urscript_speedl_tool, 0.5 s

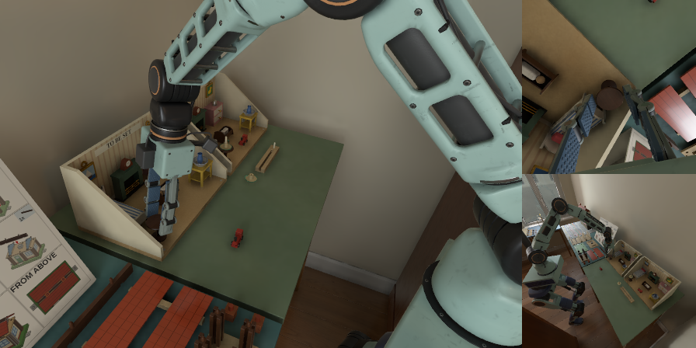R -161 487 507, -14 98 -10, 63 1 -77, 51. Base. Camera 557, 6 58 81, 100 -10 0

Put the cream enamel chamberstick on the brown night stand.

speedl(in_tool([0.091, -0.025, -0.098, -0.01, 0.06, -0.03]), a=5)
rq_move(198)
set_base([0.000, 0.000, 0.000])
